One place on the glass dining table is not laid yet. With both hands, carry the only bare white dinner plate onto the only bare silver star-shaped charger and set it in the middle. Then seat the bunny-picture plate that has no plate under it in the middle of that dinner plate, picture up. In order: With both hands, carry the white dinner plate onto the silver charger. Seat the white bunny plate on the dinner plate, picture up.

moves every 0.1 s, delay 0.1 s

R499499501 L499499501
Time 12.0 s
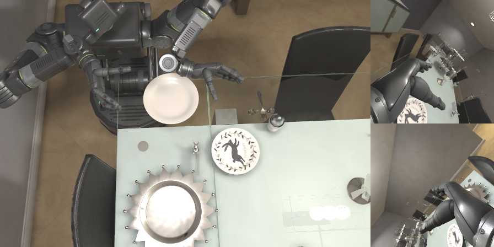C569 R450731369596485475477512403096t515488623i521606624m504606625r487607622l472604602e343760379 L535760383562515423423496436096t515512623i521394624m504394625r487393622l472396602e526728462

Lm500502500
Li498500500m500519499r500511501l500502501
Li496500500m500544485r500542494l502524507
Li495500500m502554462r502563467l506554496
L499498501m502540457r503549448l507560468
Li498500500m502516470l505537455
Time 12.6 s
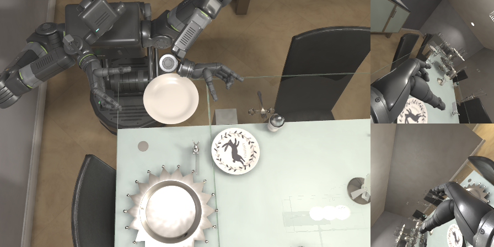C569 R450731369596485475476512403096t515488623i521606624m504606625r487607622l472604602e343760379 L535761383562516423423496436076t515512623i517395624m505448598r489451601l476439605e526728462

Ll501510466
Lm500501494l500500486
Lm500500496r500500498l500498495
Lm500500497r500500496l500499497
Ri501500500r500489501l500498501
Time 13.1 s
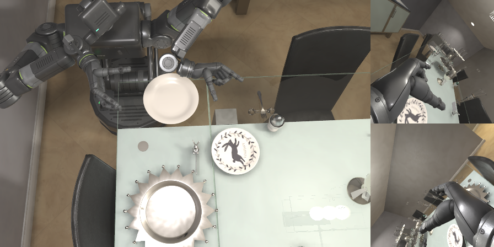C569 R450731369596485475476512404096t515488623i521606624m504606625r487607622l472604602e343760379 L535760383562516423423496436072t515512623i515394624m506456575r490460569l479461561e526728462

Ri502500500m501500500r500458494l502476507
Ri502500500m502500500r502437467l506446496
Rm502500500r503451448l507440468
Rl505463455
Rl501490466
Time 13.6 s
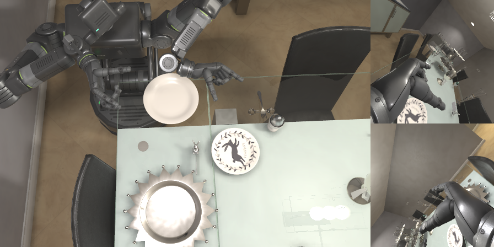C569 R450731369596485475476512404096t515488623i523605624m506606625r490540580l478541585e343760379 L535760383562516423423496436072t515512623i515394624m506456575r490460567l478461560e526728462

Rl500500486
Rr500500498l500502495
R499496502r500501496l500501497 L499496502
R499490504499500500500e503498500 L499490503499500500500e497490502
R499483505e503494502 L498483504e496480503
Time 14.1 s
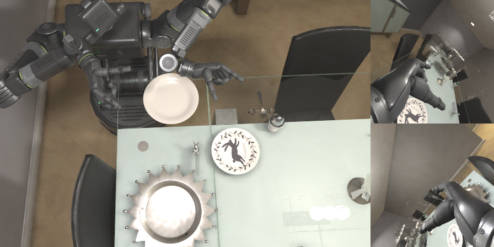C569 R450730369596485475476512404096t515488623i523606624m506606625r490540568l478539561e343760379 L535760383562516423423496436072t515512623i515394624m506456575r490460567l478461560e526728462

R498476505e502489505 L498476504e494470501
R498473504e501485506 L498473504e494467501
R498469502e501482508 L499469502e493465503
R499471501499500500500e500481508 L499470501500500500500e494467502
R499475500e499482508 L499474500e495469500
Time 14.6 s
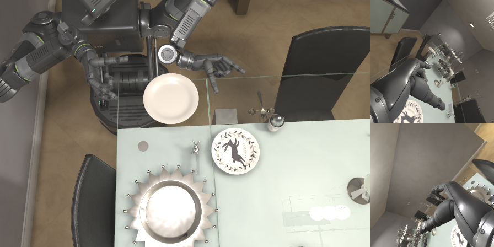C569 R450717371596485475476510403096t515488623i523606624m506606625r490541567l478539560e344753382 L535747385562515423423495436072t515512623i515394624m506456575r490460567l478461560e523715464

R499477500e499482508 L499476500e495471499
R499477500e500482507 L499476500e495471500
R499476501e500482507 L499476501e495472500
R499478501e500483507 L498478501e496473499
R498478501e499482507 L498477501e496473499
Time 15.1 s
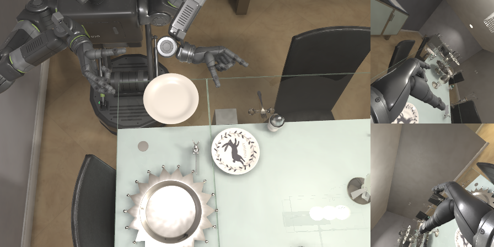C569 R450706371596485475477510403096t515488623i523606624m506606625r490541567l478539560e344744386 L535736385563515423423495436072t515512623i515394624m506456575r490460567l478461560e521701464

R498478500501500500500e499482507 L498477500e496473499
R498476500e500482506 L499476500e495473500
R498477500e501483506 L499477500e496474499
R499477499e501483506 L499476500e496473500
R499478499e501484505 L498477500e495473498
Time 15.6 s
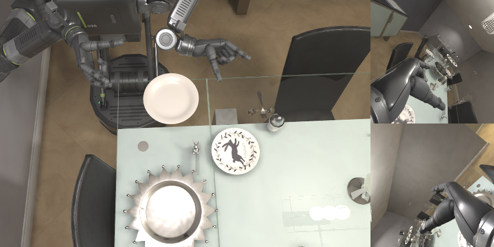C569 R450695370596485475477510403096t515488623i523606624m506606625r490541567l478539560e344736389 L535725384563515423423495436072t515512623i515394624m506456575r490460567l478461560e518687464

R499478499e501484505 L498478499e495473498
R498481499e501487504 L499481499501500500500e497475497
R498486498501500499500e501491503 L499486499e499479495
Re502498501 L499492499
R499498499
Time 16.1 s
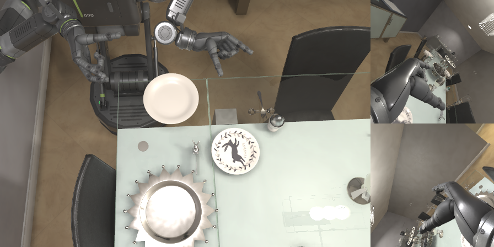C569 R450686369596485475477511403096t515488623i523606624m506606625r490541567l478539560e344729391 L535716384563516424423496436072t515512623i515394624m506456575r490460567l478461560e517675462

hold
hold
hold
hold
R498503502502498500500 L498500499498499504500e509507498
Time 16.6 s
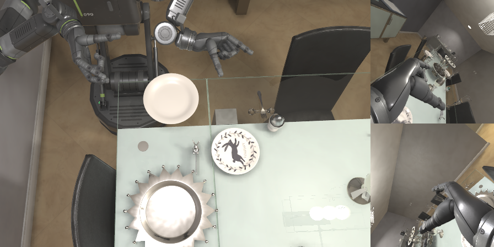C569 R450687369596485475477512403096t515488623i523606624m506606625r490541567l478539560e345729391 L535716383562516424423496436072t515512623i515394624m506456575r490460567l478461560e517674462

R499508502504496499500 L497503497495497509500e516514494
R499514501507493497500 L497507494492495515500
R500517501509490496500 L496511493491493520500
R498521502512488494500 L495515492490492525500
R496524504514488493500 L493519492489491528500
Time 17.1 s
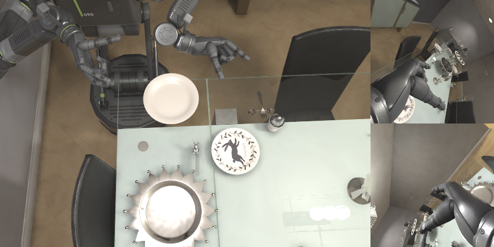C569 R451693370597483484488522403096t515488623i523606624m506606625r490541567l478539560e343734391 L534720381564522426432473432072t515512623i515394624m506456575r490460567l478461560e522679459

R496526505515487493500 L492522493490490531500
R496526506515487493500 L492524494491489532500
R495525506515488492500 L492526495492489533500
R494525507516488492500t500501500m500499500 L492528496492489533500t500499500i500501500e520522498
R493525508516488491500 L491528497493488532500e522525499
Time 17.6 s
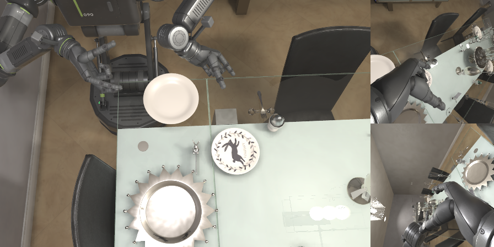C569 R449705372596473498511547412096t515488623i523606624m506606625r490541567l478539560e337748392 L530734378560543433470434431072t515512623i515395624m506456575r490460567l478461560e528686456

R493525509517489491500i500498501 L491528498494488532500t500498501i500501501
R493525510518489491500t500501501i500499501m500499500 L490529498495488532500t500499500
R493525510518489491500t502502501i500498501m500497500 L490529499495488532500t500498501i500502501
R492525511519489491500t500502501 L491529500496487532500
R492525512520490491500t499503501i501498500 L491529501496486532500t500497501i500502501
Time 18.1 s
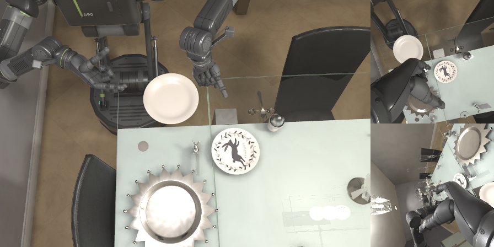C569 R446718377591458506535567434096t516490624i523603625m506604625r490541567l478539560e331762397 L526749376544566438524426438068t515510624i515398625m506456575r490460567l478461560e539698457

R493524512522490491500t499504501i500499500m500499500r500500499l501500499 L491529501496485532500
R494524513523490491500t500509502i500497501m500496500r500500497l501500498 L491529502496484531500t500497500i500502500
R493523513524491491500t500502500i500498500m500499500r500499500l501500500 L492529502496483531500t500497501i500503501r500500499l501500499
R493523513525491491500t500503501i500496501m500498501r500500499l500500499e490520516 L493528502496482530500t500492502i500508502m500500497r500500498l501500498
R494523514526491491500t500498499i500500499m500498500r500500501l500500501e491519516 L493528502496481530500t500497500i500504500m500500499r500499500l501500500
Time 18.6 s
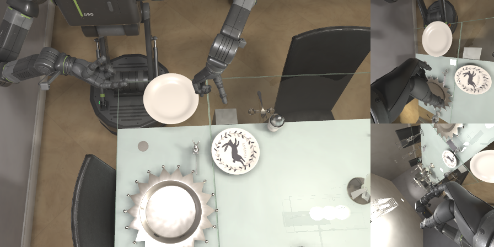C569 R443729382583444500554579470088t515497625i523599626m506601625r490540565l479539559e325775404 L521765377521579442574448456062t515506625i515401626m506456574r490460566l479461560e548714463

R495524513527491492500t500502499i500497499m500496499 L494528503497481529500t500497500i500503500r500499500l500500499
R496524513528492492500t500501499m500496499 L494527503497480529500t500505499i500496499m500500502r500500501l500500501
R496523513530492492500t500503499i500495500m500495500 L494526503497479528500t500499499i500501499m500500501
R497523513531492492500t500504500i500494500m500494500 L494526503497478528500
R498523512532493493500t500505500i500494500m500494500 L494525504497477527500t500491499i500505499
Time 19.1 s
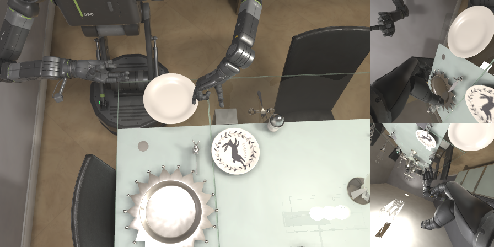C569 R441741388576437482565574516080t515499624i523594625m506594625r490540566l479539560e322785413 L518778378501581441599490489056t515502625i516406626m506456574r490460566l479461560e554736474

R499524511533493494500t500506500i500495500m500495500 L494524504497476527500t499492500i499504500e495551533
R500524511534493494500t500505500i500494500m500495500 L494523504498476526500t499496500i499506500
R501525510534494494500t500505500i500494500m500495500 L495521504498475526500t500496500i500506500
R502525509535495495500t500505500i500495500m500495500 L495520505499475526500i500505500
R502525508535496496500t500505500i500495500m500495500 L495518505499475525500t500497500i500505500
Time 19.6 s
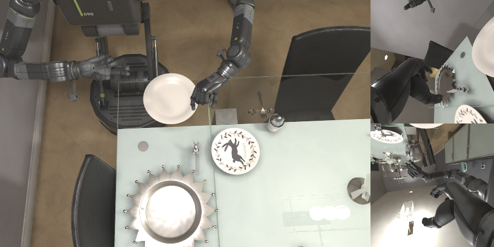C569 R441753392573447456567544559063t515507624i523584625m506586625r490540566l479539560e322795422 L515790379490576436589535529043t515493625i515414625m506456574r490460566l479461560e551760489

R503526508535496496500t500505500i500495500m500495500 L496517505500475525500t500494500i500505500
R504528508535496497500t500505500i500495500m500495500 L496515505500475525500t500497500i500505500
R505528508535497497500t500504500i500495500m500495500 L497514505501475525500t500495500i500505500
R505529508535498498500t500504500m500495500 L498513505502474524500i500505500
R506530508536499499500t500504500i500496500m500496500 L499513506503474525500t500495500i500505500
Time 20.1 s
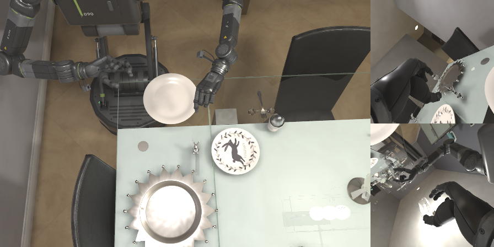C569 R443768395574476437564499576048t515514624i523577625m506578625r490540566l479539560e321799428 L514798382487572432548565559033t515487625i515422625m506456574r490460566l479461560e543773503

R507530508535499500500t500504500m500496500 L500513506503475524500i500504500
R507531508534499500500t500504500i500496500m500496500 L500514506503475524500t500496500i500505500
R507531508532500501500t500504500 L500513506504476523500t500496500
R506532508531501502500t500504500i500497500m501497500 L501513507505477523500t500495500i500503500
R505529508528502503500t500501500i500499500m501500500 L501513508506479521500t500495500i500502500
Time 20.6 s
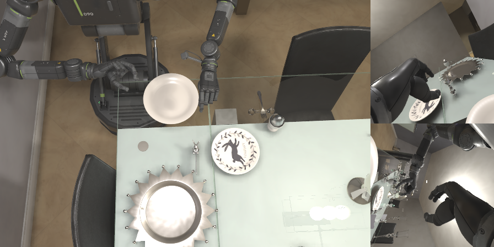C569 R447784400575514435564458564037t515520624i523572625m506572625r490540566l479539560e318789419 L514805385487570430491570571024t515481625i515428625m506456574r490460566l479461560e541771508

R506528509526502503500t500505499i500497499m500497499r500500499l500500499 L501514508506481519500t500497499i500504499r500500499
R506525509523502503500t499502500i500499500m500498500r499500500l500499500 L499513508506483517500t501492498i501510498m500500498r500500498l500500498
R505524508521502503500t500502500m500499500l500499500 L499513507506484516500t500499500i500501500m501500500r499500500l500501500e500504496
R504522508519502503500t500506499i500497500m500498500r500500499l500500499 L499513507507485516500t500495500i500503500m500500499r500500499l500500499e500504497
R503521507518503503500t500501500i501500500m500500501r501500500l500501500 L499513507507486515500t499502501i499496501m500500501r500500501l500500501e499505497
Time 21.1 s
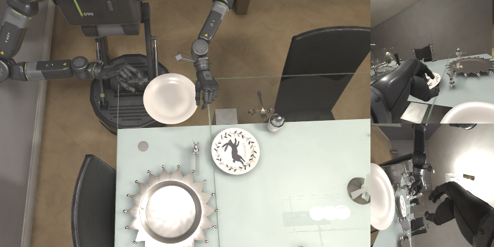C569 R450799404571543444569440540031t515524624i523570625m506570625r490540566l479538560e321785414 L514812389485572433449553568015t515475624i516433625m507457573r490460565l479461559e540773508

R504520508516503504500t500506499i500497500m500497500r500500499l500501499 L498512507507487514500
R503520508515503504500t500497500i500501500m500501500r500500501l500500501 L497512508507488513500t500502500
R503520507514503504500t500498501m500501500 L497512508507489512500
R502519506514503504500m500501500 L497512508507489512500
R502518507513504504500e509500494 L497512507507489511500
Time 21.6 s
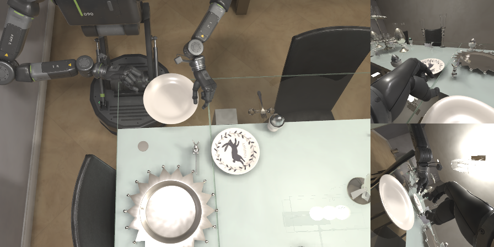C569 R452810409565561455574436520029t515525624i524569625m506569625r490540566l478539560e325786412 L513818394482576438426531560017t515475624i515431625m506456574r490460566l479461560e539777508

R502517506512504504500 L496512507507490511500
R502517506512504504500 L496512507507490511500e498506496
R501517505511504504500 L496511508507490510500
R500517506510504505500 L496511508508490510500
R500517506510504505500 L496511508508491509500
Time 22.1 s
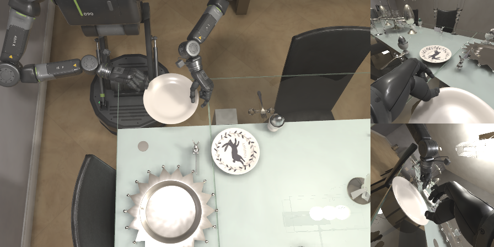C569 R453819412557574464579439503029t515525625i524569625m506569625r490540566l478539560e329787410 L512825398478579443413510548017t515475624i515431625m506456574r490460566l479461560e537781506

R500515505509505505500 L497510508508491509500
R500514504508505504500 L497509507507492508500
R499512503506504504500 L497508506507493507500
R499510502505503503500 L497507506506494506500
R499508502504503503500 L498505505505495504500e501502496
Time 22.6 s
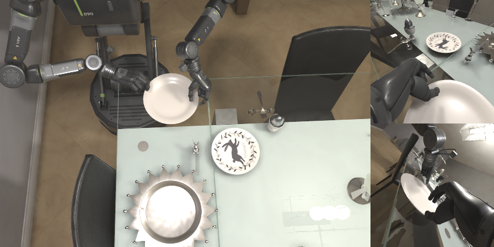C569 R452827415549582470584446489029t515525625i524569625m506569625r490540566l478539560e333789410 L510830402474582449407492535017t515475624i515431625m506456574r490460566l479461560e536784505

R499506501503502502500 L498503504504496503500
R499503500502501501500 L499501501
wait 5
R499499499 L499499499
hold
hold
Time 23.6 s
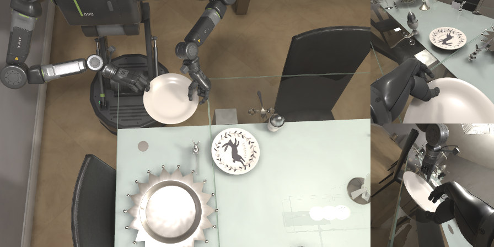C569 R452829416546584472585449485029t515525625i524569625m506569625r490540566l478539560e334790410 L510831403473583452406487530017t515475624i515431625m506456574r490460566l479461560e536785504

R502505497498500500500e503501500 L500505498500499501500
R504511495497500500500e505506503 L501511496i500501500
R504515496497500500500e504510506 L501515496500499501500
R501515498t500503499i500499500m500498500e502511508 L500514498t500498500i500502500
R500510499499500499500i500501500m500499500e501507506 L498509500t500496499i500504499
R501506499t500508499i500498500m500498500r500500498l501500499 L496504500t500499500i500502500
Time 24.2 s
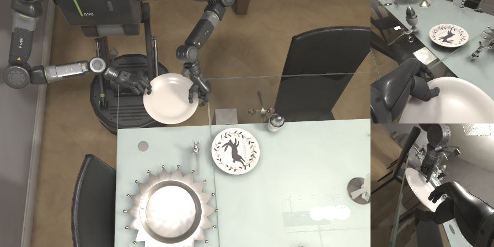C569 R454834414546583469585448487028t515525624i524569625m506569625r490540566l478539560e335793412 L510836402472583451405486529016t515475624i515432625m506456574r490460566l479461560e534788504

R501502499t500503500i500496500m500496500r499500500l501500500 L496500500t500499500i500502500
R502502499t500502500i500494500m500496500r500500501 L496500500t501495499i501506499m500500498r500499498l500500498
R502502499t500502500i500496500m500496500r500500501 L496499500t500497500i500502500m500500501r500499500l501500500
R502502499i500496500m500496500 L495500500t500499500i500502500m500500501
R501501499i500496500m500496500 L495499500t500495499i500506498m500500499r500500499l500500499
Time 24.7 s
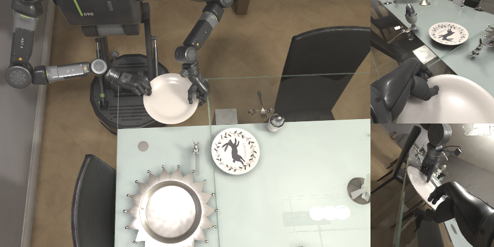C569 R455836414547583469584448487018t515531624i524563625m506564625r490540566l479539560e336794413 L509837403472583451405486529008t516470623i516438625m506457573r490459565l479461559e533789504

R501501498t500502500i500496500m500495500 L495499500t500499501i500503501m499500500r500501500l500500501
Ri500496500m500495500 L496499500t499499501i499497501m500500501l500500501
R501500499t500502500i500496500m500495500 Lt500502501i500499500m500500501r500500501l500500501
Rt500503500i500496500m500495500 Lt500495498i501506497m500500499r500499499l500500498
Ri500496500m500495500 Lt501486496i502516495m500500497r500500497
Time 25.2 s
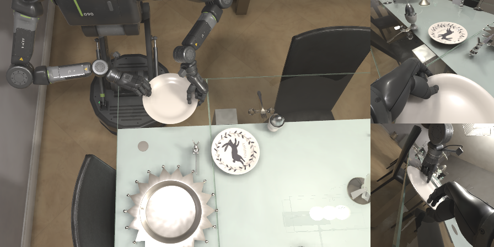C569 R456837414547583469584448487008t516534624i524558625m506556625r490540566l479539560e337794413 L507837403472583451405486529007t515469624i515437625m506457574r490460566l479461560e532790504

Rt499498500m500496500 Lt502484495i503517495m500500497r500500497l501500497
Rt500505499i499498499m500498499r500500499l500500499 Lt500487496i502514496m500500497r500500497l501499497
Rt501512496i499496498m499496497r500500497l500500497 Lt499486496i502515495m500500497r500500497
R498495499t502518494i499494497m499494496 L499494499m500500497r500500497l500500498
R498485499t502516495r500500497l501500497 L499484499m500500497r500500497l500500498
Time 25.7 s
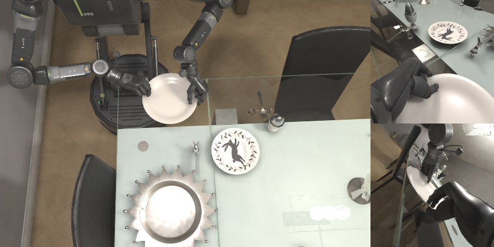C569 R456837414547583469584448487004t515535624i523555625m506553625r490540565l479539559e337795413 L507837403472583451406485529002t517465623i516441625m506456570r490460561l479460556e532790504

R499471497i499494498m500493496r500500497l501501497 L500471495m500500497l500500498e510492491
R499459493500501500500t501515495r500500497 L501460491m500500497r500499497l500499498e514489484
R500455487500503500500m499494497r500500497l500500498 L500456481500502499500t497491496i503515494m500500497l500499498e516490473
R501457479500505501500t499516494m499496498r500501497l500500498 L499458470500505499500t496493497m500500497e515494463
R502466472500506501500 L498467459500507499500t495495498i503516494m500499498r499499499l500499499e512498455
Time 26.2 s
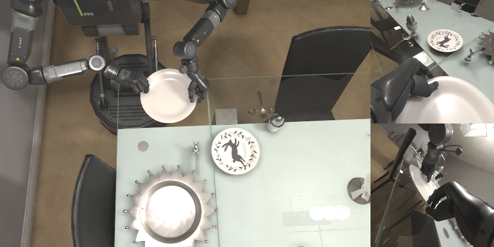C569 R455823411547582468584447486001t517535624i524553624m506550623r490540560l479540554e337787407 L508824400471583452406485530000t519459622i516440625m507456565r491459557l479459552e537786498

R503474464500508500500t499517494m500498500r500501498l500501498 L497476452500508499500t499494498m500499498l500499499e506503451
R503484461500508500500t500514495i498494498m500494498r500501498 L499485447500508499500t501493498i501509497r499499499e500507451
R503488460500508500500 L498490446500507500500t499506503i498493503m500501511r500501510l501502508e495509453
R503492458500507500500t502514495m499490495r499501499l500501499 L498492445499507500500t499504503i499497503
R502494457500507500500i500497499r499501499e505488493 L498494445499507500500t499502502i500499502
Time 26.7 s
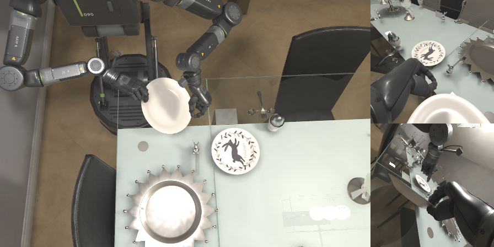C569 R457812395542583463582448476000t515538623i522550624m507553625r490541557l478541552e339778400 L507813377467583456410486541000t516459622i517446624m507456565r490459559l479459553e539788475

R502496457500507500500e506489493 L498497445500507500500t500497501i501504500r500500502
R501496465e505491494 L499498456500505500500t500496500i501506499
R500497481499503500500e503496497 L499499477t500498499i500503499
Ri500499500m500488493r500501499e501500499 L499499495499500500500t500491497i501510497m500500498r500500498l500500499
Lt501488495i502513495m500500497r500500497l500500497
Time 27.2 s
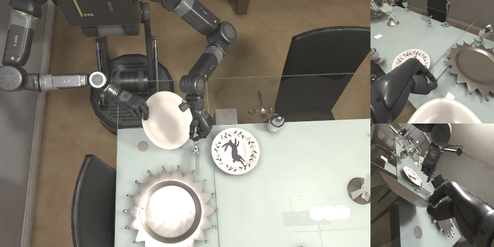C569 R458811377538583460580448469000t515537623i523550624m506553626r490542556l478542551e342773397 L507812355462583460414485549000t515460625i517447625m507456574r490460566l479461559e534791457

Lt501496499i501504499m500500497r500500497
Lt501496499m500500497r500500497l500500498
L499500500t501497499m500500497r500500497l500500498
R497501501 L499499501t500497499i500503499
R493508503 L499498502t500499499i500500499m500500501r500500501l501500500
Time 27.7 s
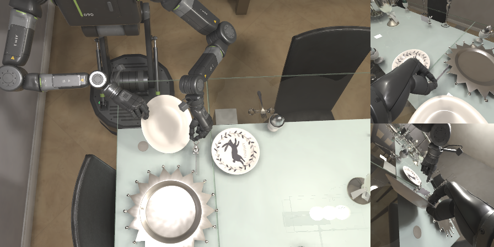C569 R458811377538583459579448469000t516537624i523550624m509552625r490543556l478542551e342773397 L507812355462583459414486549000t515459624i517448625m507456569r490460562l479460556e534792457

R489515505 L498498504t500503500i499496500m500500504l501501502
R488518506t502515495m496489494 L497498506500499501500t500506500i499493500m500500505r500501503l501501503
R488518505 L497499508499498501500r500500502
R490517505 L497499510499498502500t500505500i499495500r500500502l500500502
R490516505t503516494i499498499m501492495 L496501512499498502500t500504500i499495500r500500502
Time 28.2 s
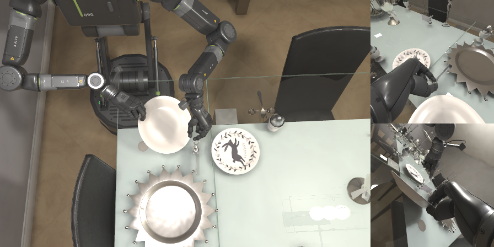C569 R454818378538583459579448469000t516537624i523551625m504551624r490543556l478542551e338779401 L506811357462582458414485548000t515464624i516442625m507456573r490460564l479461558e534792458

R491515504 L495501513500498502500t500504500r500500502
R492514503e495507506 L495502513500497502500t500504500i499495500
R493513503 L495503513499497503500t500503500l500500501
R493512503 L496504513499496503500t500504500i499496500
R493512503 L496506513499496503500i500497500
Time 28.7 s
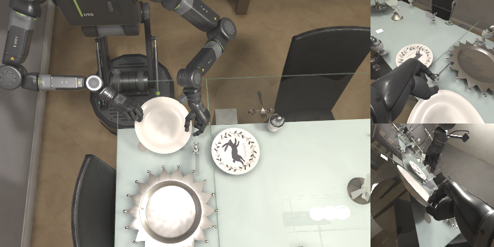C569 R450826380538583459579448469000t517537624i523551625m506551624r490543556l478542551e335784405 L504813362461580455412482545009t515470624i515436625m507456574r490460566l479461559e534793463

R494511503 L495507513499497503500t500504500i500496500
R494510502 L495508513499497503500
R495509502 L496509511499496503500
R495509502t501516494 L496511510499496503500
R496508502 L496512509499497504500e498503512
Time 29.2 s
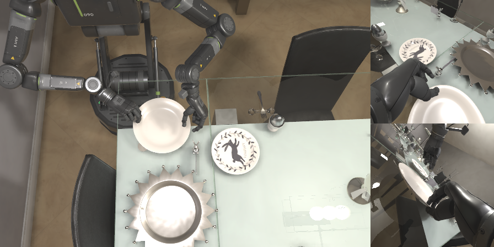C569 R448831381538583459579448469000t518536624i523552625m506551624r490543556l478542551e333788409 L503817368460577451411478539016t514475624i515431625m507456574r490460566l479461560e533795470

R495508501 L497512508499497503500e498503511
R496507501 L498512506499497503500e497504510
R496507502 L497513505499497503500e495506509
R497506501t500511496i500498499m500494497 L498513504500497503500e495505508
R497503501t500502500i500499500m500499500 L498511503500497502500
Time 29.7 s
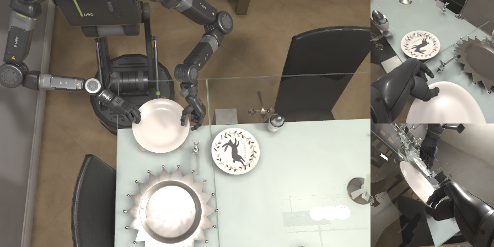C569 R447835382539582458579447469002t518535624i523552625m506552624r490543556l478542551e331791411 L501823372458574448410474535016t514475624i515431625m507456574r490460566l479461560e532798475

R498499500t500501500i500501500m500501500 L499510502499497502500
R499498501t500500499i500502500m500502500 L499509501
R500497500t500499499i500502500m500502500 L499507500499499501500
R500496500t500498499i500503500m500503500 L499504500500499501500
R500496500t499494500i500510500m500509501r500498502l500499502 L499503501
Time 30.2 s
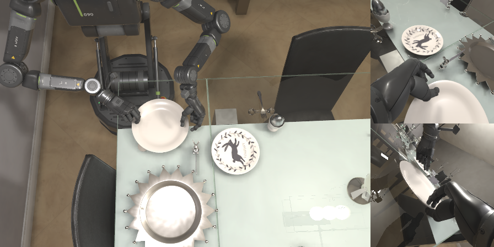C569 R446836382538583459579448469006t518532624i524554625m506554624r490543556l478542551e331790412 L501828372458572445410471532016t514475624i515431625m507456574r490460566l479461560e529800478

R499496500t498488500i500514500m500515501r500499503l500499503
R499496500t497485499i500515500m500515501r500498507l501497504
R499497500t498493500l501499505
R499498500t499500500r500500503
Rr500500502l500501503
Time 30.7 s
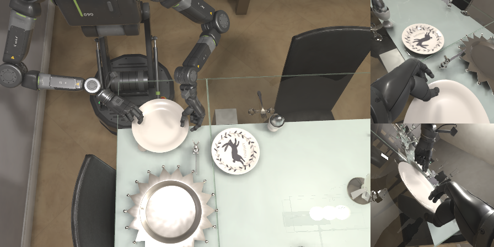C569 R446835382538583459579448469038t515518624i524571625m506571625r490540562l478539556e331789411 L501829373457572445410470531016t514475624i515431625m507456574r490460566l479461560e529800479

Rm500501500r500500502l500500502
R499499500r500500502
Rr500500502
Rl501500501
hold
hold
R499499501
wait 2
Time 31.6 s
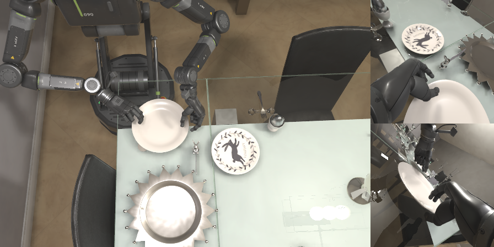C569 R446834382538583459579448469037t515521624i524572625m506573625r490540566l479539560e331789411 L501829372457572445410470531016t514475624i515431625m507456574r490460566l479461560e529800478

hold
R494498503497495499500t500504500i500497500m500496500 L497503498500500499500
R489497505494491498500 L496507496
R488498505493489497500t500501500i500501500m501500500 L496512496501500498500
R493499503494490497500t500506499i500498500m500498499r500500499l500500499 L498515498i500499500
R497503502495492497500t499502500i500497500m500498500r500500501l500499500 L498515499t501495499i500504499r500500499l500499499
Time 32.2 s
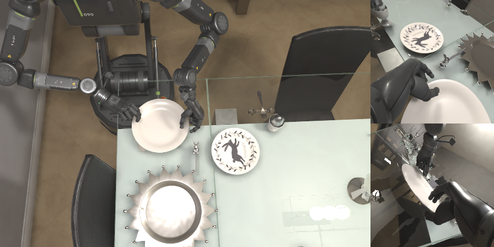C569 R443833383544579458581445479031t516524624i524570625m506570625r490540566l479539560e326789413 L500832371458573445409472531016t514475624i515431625m507456574r490460566l479461560e527802477

R499505500496495498500t500503500i500499500r500500499l500500499 L498511500500500499500t501498500i500501500r500499500l500499500
R500506500498497499500t500499501i500500501r500500501l500500501 Li500501500
R501503499t500503500i500497500m500496500 L497502501t501495499i501505499m500500498r500500498l500500499
R501501499t500504500i500496500m500496500 L496500501t500498501i500503501m500500501r500501500l500501500
R501501499t500505500i500495500m500496500 L496500501t500498501
